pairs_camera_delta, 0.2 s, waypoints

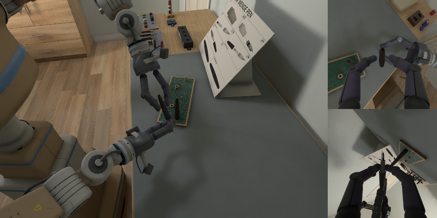R 16 42 576, 71 -38 59, -59 13 79, 6, tips 0 -11 146, 0 12 145. L -6 -17 572, 38 92 13, -55 34 -77, 27, tips 0 22 146, 0 -21 147. Base. Camera 560, -5 -69 -72

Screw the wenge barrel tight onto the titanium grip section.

R: position x=+0 y=+0 z=+0 rotation rx=+0.0 ry=+0.0 rz=+0.2 grip=-6 thumb thumb_x=+0 thumb_y=+20 thumb_z=-10 index index_x=+0 index_y=-30 index_z=-18 | L: position x=+0 y=+0 z=+0 rotation rx=-18.7 ry=-45.9 rz=-6.6 grip=+3 thumb thumb_x=+0 thumb_y=+0 thumb_z=+0 index index_x=+0 index_y=-2 index_z=+0 | base forward=+0 left=+0 turn_left=+0.0
